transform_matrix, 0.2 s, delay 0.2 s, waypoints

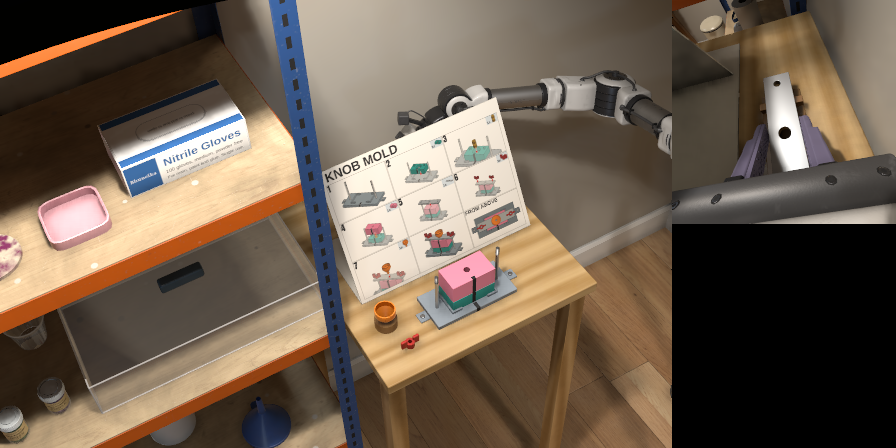R 910 4 33, 52 55 -65, 72 -70 -1, 38. Base. Camera 405 1450 1611, 28 -61 -75, -94 -32 -9
matrix: 0.462 0.717 0.522 0.910 0.462 -0.697 0.548 0.004 0.757 -0.013 -0.653 0.033; gripper: 0.038
base: 0.000 0.000 0.000

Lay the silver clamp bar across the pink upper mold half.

matrix: 0.457 0.716 0.528 0.910 0.459 -0.698 0.550 0.004 0.762 -0.009 -0.647 0.063; gripper: 0.026
